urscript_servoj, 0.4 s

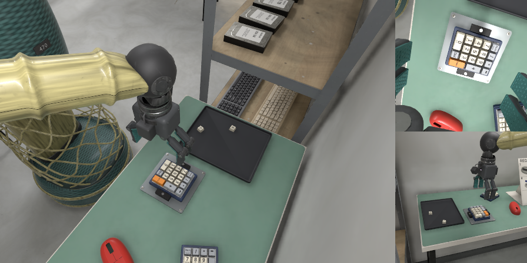R joints 123 40 57 107 112 75 -28, 716 -165 159, 0 0 -100, 99 -11 0, 112. Torso joints 541. Camera 905 -425 658, -21 55 -81, 92 39 3
servoj([2.1549, 0.7008, 1.0031, 1.8602, 1.9560, 1.3088, -0.4837])
rq_move(0)
set_torso([0.541])

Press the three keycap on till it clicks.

servoj([2.1579, 0.6950, 1.0070, 1.8568, 1.9641, 1.3134, -0.4813])
